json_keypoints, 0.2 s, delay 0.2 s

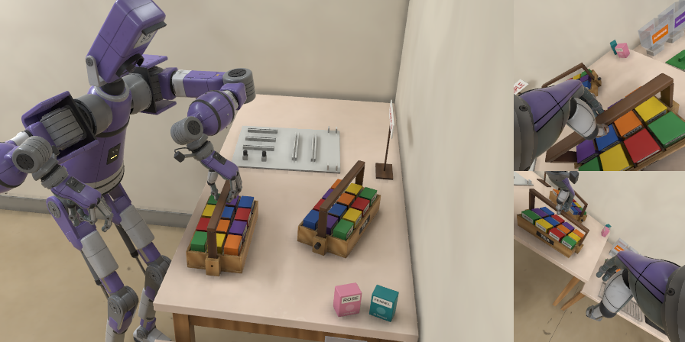R 338 -359 222, 0 0 -100, 92 39 0, 62, tips 15 8 124, 24 85 125, 6 86 125, -10 41 66. L 493 -10 157, 0 -1 -100, -93 -37 1, 19, tips 15 -28 125, 21 -61 125, 5 -61 126, -13 -61 122. Base. Camera 1286 -1064 1064, -46 71 -53, 84 54 0
{"right": {"points": [337.8, -358.0, 342.0, 299.8, -374.6, 222.2, 375.6, -342.6, 221.9], "thumb": [14.7, 8.0, 124.1], "index": [23.7, 85.0, 125.3], "middle": [6.1, 85.5, 125.2], "ring": [-10.0, 40.6, 65.9]}, "left": {"points": [493.1, -9.2, 276.6, 474.8, -17.6, 156.8, 510.8, -3.4, 156.5], "thumb": [15.4, -27.6, 124.6], "index": [20.9, -61.2, 125.4], "middle": [4.5, -61.4, 125.6], "ring": [-12.6, -61.3, 121.6]}, "base": [0.0, 0.0, 0.000]}

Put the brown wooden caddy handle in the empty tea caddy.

{"right": {"points": [338.1, -357.8, 341.9, 299.9, -374.5, 222.0, 376.0, -342.4, 221.7], "thumb": [14.8, 7.9, 124.0], "index": [23.4, 85.6, 125.2], "middle": [6.1, 85.7, 125.2], "ring": [-10.0, 40.6, 66.0]}, "left": {"points": [493.1, -8.2, 292.4, 471.6, -17.5, 172.5, 513.6, -1.1, 172.2], "thumb": [15.6, -23.9, 124.8], "index": [20.9, -65.2, 125.9], "middle": [4.5, -65.3, 125.9], "ring": [-12.6, -65.4, 121.8]}, "base": [0.0, -0.2, 0.000]}
